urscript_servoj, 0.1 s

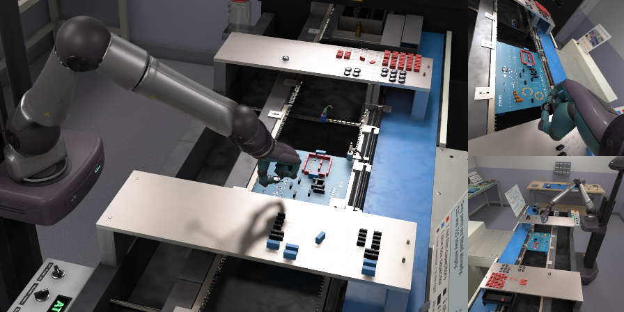R joints 24 39 40 96 8 25 -55, 583 142 273, 2 1 -100, 62 79 2, 7, tips 17 31 106, 18 62 108, 6 45 64, -10 42 57, -22 41 52. Torso joints 744. Base. Camera 826 -1076 1196, -22 79 -57, 96 28 1
servoj([0.4164, 0.6760, 0.6965, 1.6794, 0.1434, 0.4382, -0.9663])
rq_move(236)
set_thumb([0.017, 0.031, 0.106])
set_index([0.018, 0.062, 0.108])
set_middle([0.006, 0.045, 0.064])
set_ring([-0.010, 0.042, 0.057])
set_little([-0.022, 0.041, 0.052])
set_torso([0.744])
set_base([0.000, 0.000, 0.0000])

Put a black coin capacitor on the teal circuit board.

servoj([0.4190, 0.7578, 0.7572, 1.6566, 0.0940, 0.5034, -1.0958])
rq_move(255)
set_thumb([0.018, 0.034, 0.104])
set_index([0.018, 0.059, 0.107])
set_ring([-0.010, 0.043, 0.057])
set_little([-0.021, 0.041, 0.052])
